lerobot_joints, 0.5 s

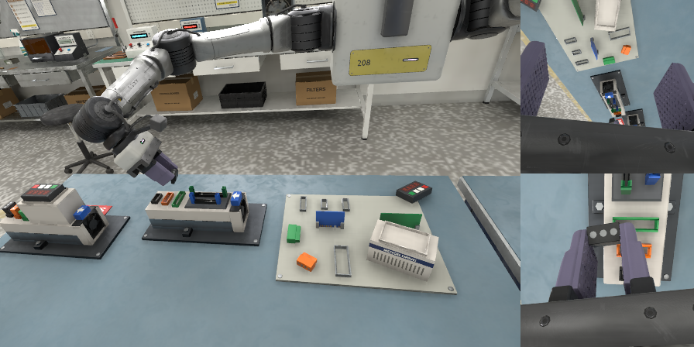R joints 92 73 -102 71 -53 89 -105, 484 -533 125, -9 55 -83, 99 17 0, 23. L joints 114 16 -94 67 112 -96 117, 598 60 371, 3 -8 -100, 90 -43 6, 94. Torso joints 268. Base. Camera 959 -200 476, -79 -19 -58, -16 98 -11
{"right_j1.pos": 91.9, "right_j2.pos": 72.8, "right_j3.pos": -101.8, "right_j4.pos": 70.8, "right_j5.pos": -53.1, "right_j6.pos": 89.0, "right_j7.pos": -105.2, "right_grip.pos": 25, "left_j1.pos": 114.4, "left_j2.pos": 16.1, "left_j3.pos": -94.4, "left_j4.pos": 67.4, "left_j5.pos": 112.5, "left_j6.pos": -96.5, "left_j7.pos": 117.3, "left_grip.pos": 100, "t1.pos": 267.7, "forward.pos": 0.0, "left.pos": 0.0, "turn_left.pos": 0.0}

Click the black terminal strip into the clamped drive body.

{"right_j1.pos": 81.9, "right_j2.pos": 63.6, "right_j3.pos": -100.2, "right_j4.pos": 40.4, "right_j5.pos": -34.3, "right_j6.pos": 98.9, "right_j7.pos": -116.6, "right_grip.pos": 13, "left_j1.pos": 114.5, "left_j2.pos": 16.0, "left_j3.pos": -94.3, "left_j4.pos": 67.3, "left_j5.pos": 112.5, "left_j6.pos": -96.6, "left_j7.pos": 117.2, "left_grip.pos": 100, "t1.pos": 267.1, "forward.pos": -0.1, "left.pos": 0.0, "turn_left.pos": 0.0}
